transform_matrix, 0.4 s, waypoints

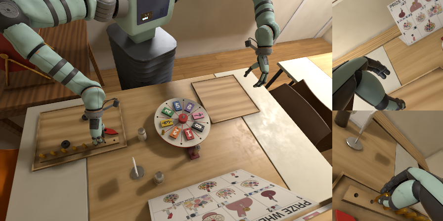R 413 -489 72, 0 0 -100, 77 -64 0, 5, tips 12 31 105, 18 49 105, 3 50 105. L 622 192 192, -7 -29 -96, -97 26 -1, 57, tips 13 -4 104, 18 -74 105, 4 -74 105. Base. Camera 765 -479 706, -40 39 -83, 62 78 7
right matrix: 0.643 0.766 0.002 0.413 0.766 -0.643 0.001 -0.489 0.002 0.001 -1.000 0.072; gripper: 0.005; thumb: 0.012 0.031 0.105; index: 0.018 0.049 0.105; middle: 0.003 0.050 0.105
left matrix: -0.247 -0.966 -0.071 0.622 -0.923 0.257 -0.286 0.192 0.295 -0.005 -0.955 0.192; gripper: 0.057; thumb: 0.013 -0.004 0.104; index: 0.018 -0.074 0.105; middle: 0.004 -0.074 0.105
base: 0.000 0.000 0.000

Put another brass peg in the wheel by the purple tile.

right matrix: 0.623 0.782 0.002 0.418 0.782 -0.623 0.001 -0.475 0.002 0.001 -1.000 0.125; gripper: 0.000; thumb: 0.014 0.044 0.100; index: 0.017 0.042 0.103; middle: 0.004 0.046 0.104
left gripper: 0.058
